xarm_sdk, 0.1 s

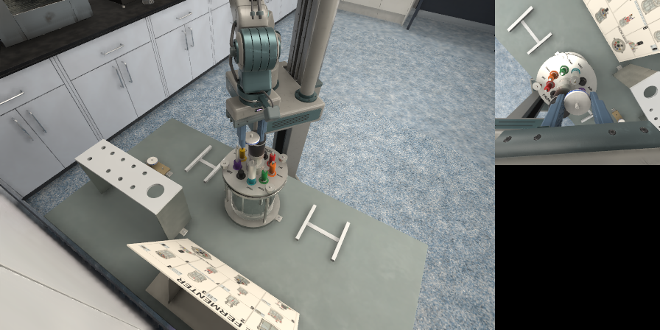R 285 445 397, 0 0 -100, 100 9 0, 40. Base. Camera 472 856 840, -25 -58 -77, -93 37 3
arm.set_servo_cartesian([285.0, 444.8, 396.6, 180.0, 0.1, 95.0])
arm.set_gripper_position(312)
base.move(0.0, 0.0, 0.0)

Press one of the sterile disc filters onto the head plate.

arm.set_servo_cartesian([279.3, 450.9, 368.4, 180.0, 0.1, 94.5])
arm.set_gripper_position(9)
base.move(0.3, 0.0, 0.0)
